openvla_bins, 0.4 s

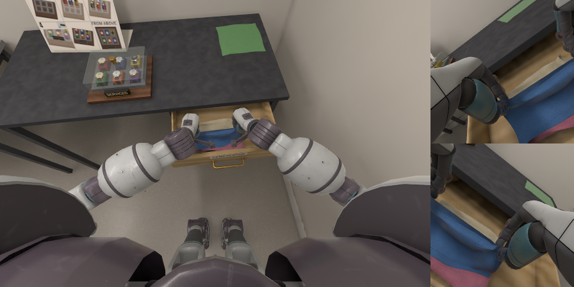R 105 -74 807, -3 27 96, -24 -94 26, 1, tips 20 49 152, 30 69 153, 6 72 153. L -93 -51 798, 0 27 96, 5 96 -27, 0, tips 23 -53 151, 30 -71 154, 6 -69 152. Base. Head 0 66. Camera 1522, 0 -41 -91

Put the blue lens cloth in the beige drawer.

126 117 147 129 127 129 1 128 128 128 128 128 128 128 128 128 127 122 143 130 128 128 0 128 128 128 128 128 128 128 128 128 128 128 128 128 128
